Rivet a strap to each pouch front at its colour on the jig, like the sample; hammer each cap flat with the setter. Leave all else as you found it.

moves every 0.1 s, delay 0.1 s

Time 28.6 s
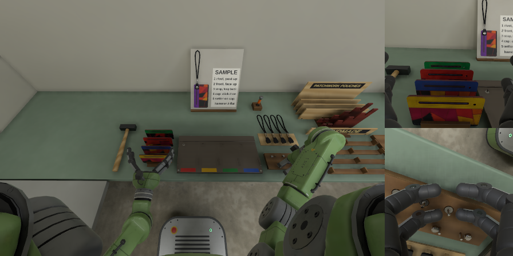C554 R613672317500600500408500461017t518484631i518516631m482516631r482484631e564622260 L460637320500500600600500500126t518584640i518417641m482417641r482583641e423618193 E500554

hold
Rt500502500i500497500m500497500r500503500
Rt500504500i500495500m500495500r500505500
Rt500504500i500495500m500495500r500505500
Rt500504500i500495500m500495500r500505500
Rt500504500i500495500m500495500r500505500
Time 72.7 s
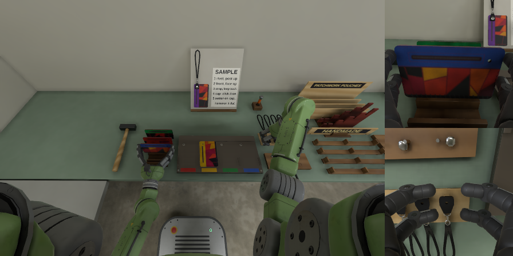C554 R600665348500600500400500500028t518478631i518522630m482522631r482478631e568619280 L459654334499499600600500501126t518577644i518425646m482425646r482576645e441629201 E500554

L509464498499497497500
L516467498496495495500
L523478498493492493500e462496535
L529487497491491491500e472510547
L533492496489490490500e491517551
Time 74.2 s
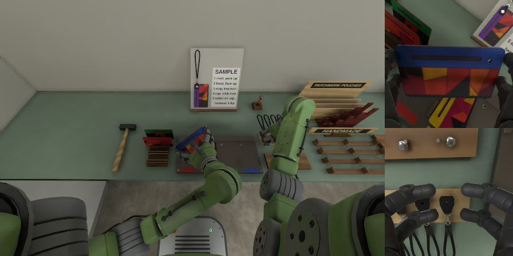C554 R600665348500600500400500500028t518478631i518522630m482522631r482478631e568619280 L504635329467552579578468554126t518577644i518425645m482425645r482576645e458630247 E500554

L531502501489490489500
L531504502489490489500
L531505502490490489500
L531505502490491489500
L531506502489491489500
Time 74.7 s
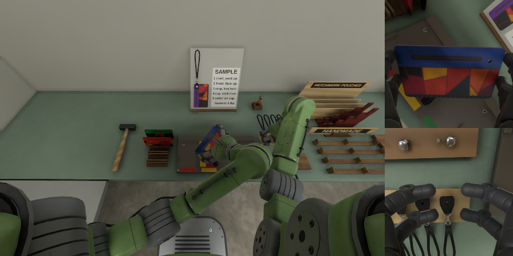C554 R600665348500600500400500500028t518478631i518522630m482522631r482478631e568619280 L522638330466573559558467574126t518577644i518425645m482425645r482576645e479622258 E500554

L531506503489490489500
L531506503490490489500
L531506503490490489500
L530506503490490489500e522483520
L530506503490491488500e518483520
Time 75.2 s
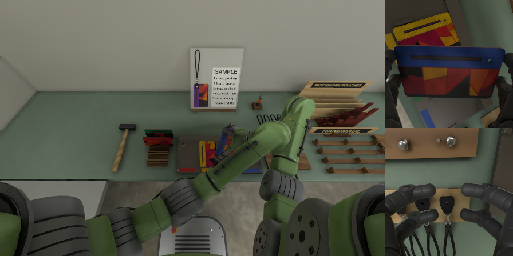C554 R600665348500600500400500500028t518478631i518522630m482522631r482478631e567619279 L540642332472589537536474590126t518577644i518425645m482425645r482576645e494613269 E500554

Re501499501 L530507503490491488500e518489520
L530507503490490488500
L531506502490490488500t500498501
L531507503490490489500
L530509503490491489500
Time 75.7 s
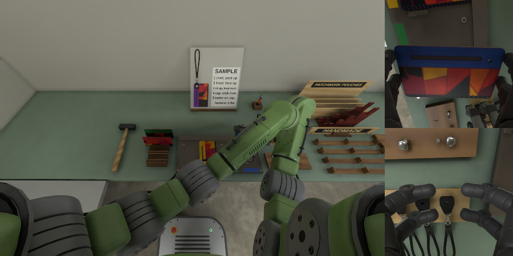C554 R600664348500600500400500500028t518478631i518522630m482522631r482478631e567618279 L558645333486598514514488598126t518577644i518425645m482425645r482576645e505605280 E500554

L527513502491491489500
L522518502493492490500t500499500
L513520501496495493500
L505518500
L501512499
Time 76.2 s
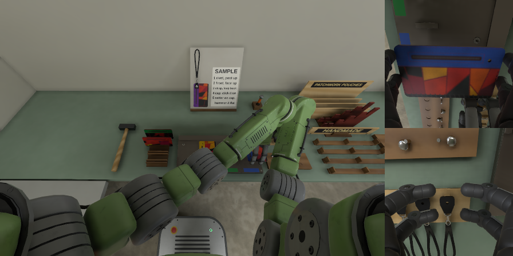C554 R600665348500600500400500500028t518478631i518522630m482522631r482478631e567618279 L570654334499600500499500600126t518576644i518425645m482425645r482576645e510602287 E500554

hold
hold
hold
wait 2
L498499498
hold
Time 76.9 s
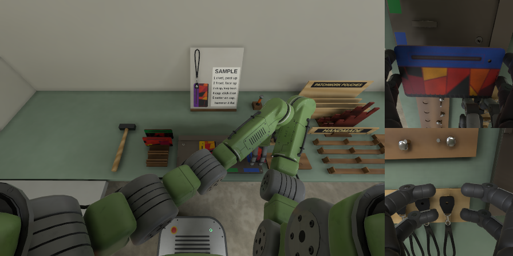C554 R600664348500600500400500500028t518478631i518522630m482522631r482478631e567618279 L570656334500600500500500600126t518576644i518425645m482425645r482576645e509603287 E500554

hold
L498499499
hold
L498500499
L496504499
L494510499
L493515499499500500500
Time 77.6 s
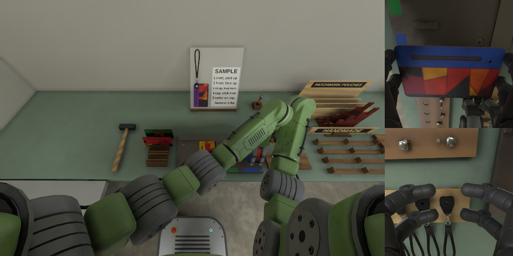C554 R600664348500600500400500500028t518478631i518522630m482522631r482478631e567618279 L569657334500600500500500600126t518576644i518425645m482425645r482576645e509604287 E500554

L492516499
L494514500
L497511499
L499508499
L499507498i500503501
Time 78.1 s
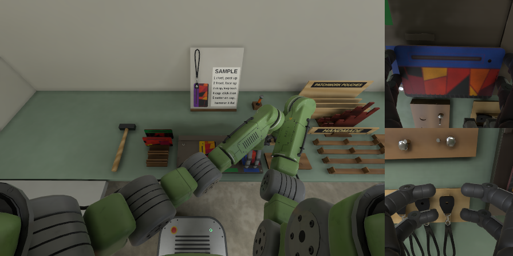C554 R600664348500600500400500500028t518478631i518522630m482522631r482478631e567618279 L567665334499600499500501600126t518576644i518425645m482425645r482576645e507608287 E500554

L499503499
hold
hold
Lt500499501i500502501m500503501r500495502
Li500501500m500501500r500498500
Lt500501500i500499500m500499500r500501500
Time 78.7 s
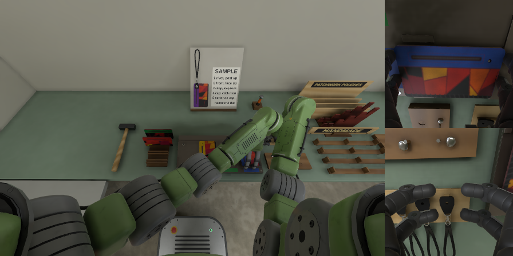C554 R600664348500600500400500500028t518478631i518522630m482522631r482478631e567618279 L567667334500600499500501600126t518577644i518425645m482425645r482576645e507608287 E500554

Li500499500m500499500r500502499
Lt500502499i500498500m500498500r500502499
Lt500503498i500498499m500498499r500503498
Lt500506497i500495497m500495497r500505497
Lr500506496
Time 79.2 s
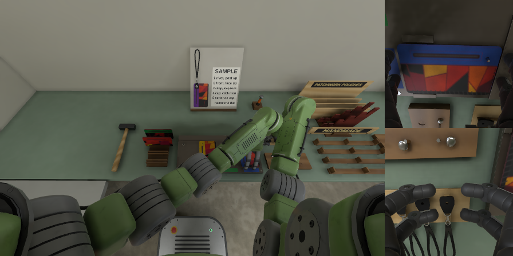C554 R600664348500600500400500500028t518478631i518522630m482522631r482478631e567618279 L567667334499600499500501600126t518579644i518422645m482422645r482578644e507608287 E500554

Lt500502499i500497498r500503498
Lt500499500r500501500
Lt500498501m500501500r500498502
L499490498
L498480498t500502498i500498498m500498498r500501499
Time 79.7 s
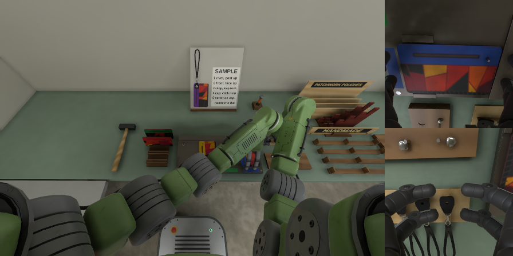C554 R600664348500600500400500500028t518478631i518522630m482522631r482478631e567618279 L567667334499600499500501600126t518582642i518418642m482419642r482582642e507608287 E500554

L494470498502502501500t500503498m500497498
L489465498504504504500t500502499i500498499
L483469497507506507500
L477478497509508509500m500499500
L474486496510510511500
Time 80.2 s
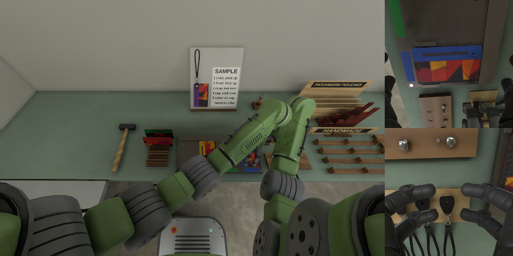C554 R600664348500600500400500500028t518478631i518522630m482522631r482478631e567618279 L561651334493599508507493599126t518584641i518416641m482417640r482584641e506607284 E500554

L473490496510511512500
L472492496510511512500
L472493496510510511500
L472493497511510511500
L472492497511510512500
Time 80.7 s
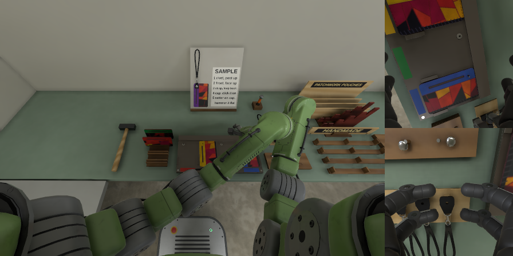C554 R600664348500600500400500500028t518478631i518522630m482522631r482478631e567618279 L547646333478593529529478593126t518584641i518416641m482416641r482584641e500611275 E500554

L472492496511511512500
L472493496511511512500
L472493496510510512500
L472493497510510511500
L472493497511510511500
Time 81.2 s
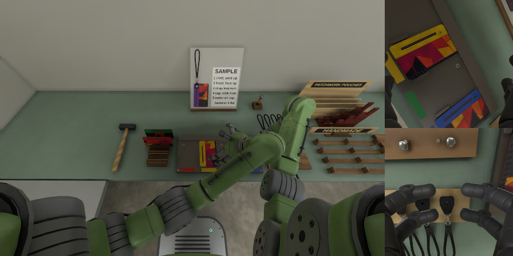C554 R600664348500600500400500500028t518478631i518522630m482522631r482478631e567618279 L532642332469579552552469579126t518584641i518416641m482416641r482584641e490618265 E500554

L472493496511510511500
L471494497511510511500
L470496498511510511500
L469497498511510511500
L467498498511510511500
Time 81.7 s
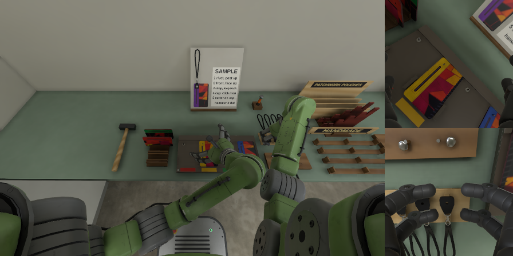C554 R600664348500600500400500500028t518478631i518522630m482522631r482478631e568618280 L516638332467560573573467560126t518584641i518416641m482416641r482584641e474626255 E500554

L465501499511510511500
L463503500511509511500
L461505501511509510500
L460506502511510510500
L459507502511510511500
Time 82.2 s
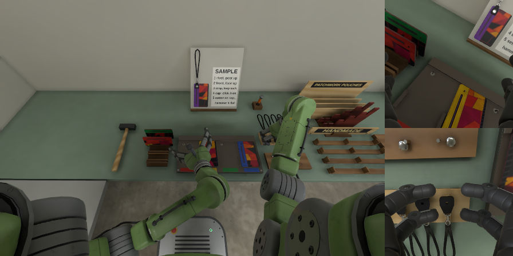C554 R600664348500600500400500500028t518478631i518522630m482522631r482478631e568618280 L497639333473538589588473538126t518584641i518416641m482416641r482584641e450633243 E500554

L458507502511510511500
L458507502511510510500
L458507502511510511500
L458507502512510511500
L460508503512510510500
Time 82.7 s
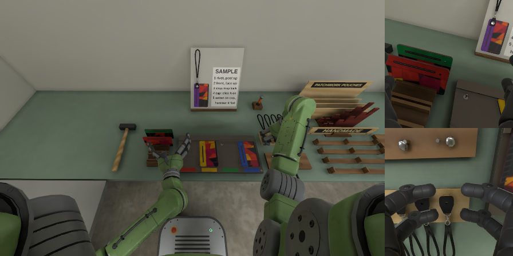C554 R600664348500600500400500500028t518478631i518522630m482522631r482478631e568618280 L474642335486515598598487516126t518584641i518416641m482416641r482584641e428630223 E500554

L465510503510509509500
L472513504509508508500
L481517506505506506500
L490520506501503503500
L496513505
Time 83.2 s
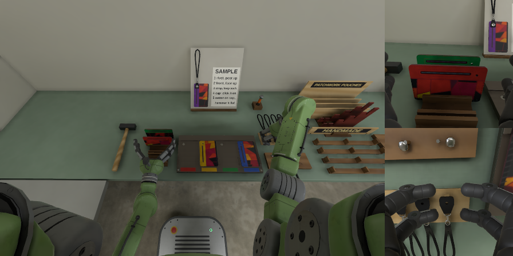C554 R600664349500600501400500500028t518478631i518522630m482522631r482478631e568618280 L459649337499500600600500501126t518584641i518416641m482416641r482584641e441630202 E500554

hold
hold
hold
hold
hold
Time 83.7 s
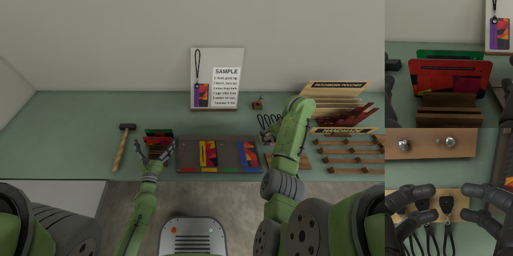C554 R600664348500600500400500500028t518478631i518522630m482522631r482478631e568618280 L459651338499500600600500501126t518584641i518416641m482416641r482584641e444632202 E500554

hold
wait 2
L501499499
hold
hold
L499500500
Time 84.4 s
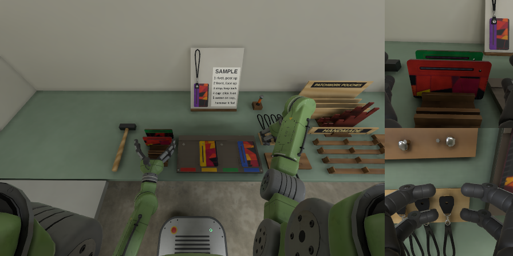C554 R600664348500600500400500500028t518478631i518522630m482522631r482478631e568618280 L459651338499500600600500501126t518584641i518416641m482416641r482584641e443632203 E500554

L499504504
L500508509501501500500
L500511512
L500514512
L500513508
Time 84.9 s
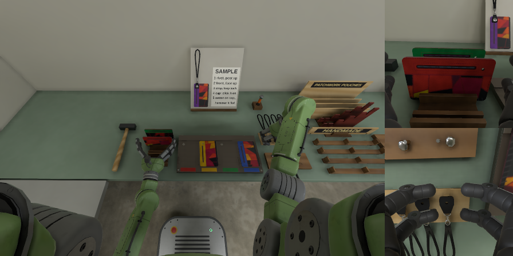C554 R600664348500600500400500500028t518478631i518522630m482522631r482478631e568618280 L459654342500499600600500500126t518584641i518416641m482416641r482584641e445635206 E500554

L499510504
hold
L500501499
L500500499
Lt500497502i500503502m500503502r500498501
